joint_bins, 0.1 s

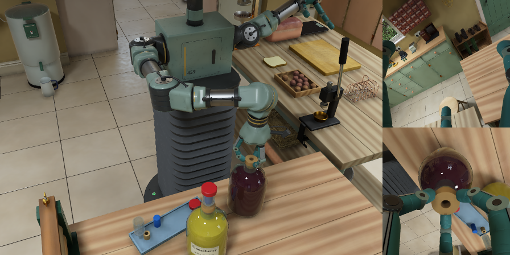R joints 97 8 -87 70 -126 118 -100, 564 -8 228, 1 0 -100, 52 -85 0, 34, tips 0 -25 146, 20 12 145, -22 12 146. L joints 33 109 32 138 -115 84 -57, 346 346 588, 97 0 -23, -1 -100 -4, 142, tips 0 82 147, 71 -41 147, -71 -41 147. Torso joints 383. Base. Camera 1276 -485 1027, -73 28 -63, 35 94 0

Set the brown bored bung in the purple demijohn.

127 128 128 127 128 127 128 33 128 128 128 128 128 128 128 128 128 128 128 128 128 128 128 128 255 128 128 128 128 128 128 128 128 128 128 128 128 128
